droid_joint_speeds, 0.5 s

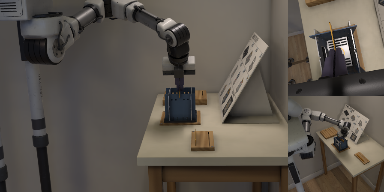R joints -77 110 100 119 -84 -93 42, 632 242 118, -6 47 -88, 99 12 0, 1. Torso joints 619. Base. Camera 893 -1410 495, -23 95 -24, 97 22 -5

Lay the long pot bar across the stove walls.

[0.00, -0.01, 0.01, 0.01, 0.02, 0.01, -0.02, 0.80, 0.000, 0.000, 0.000, 0.000]
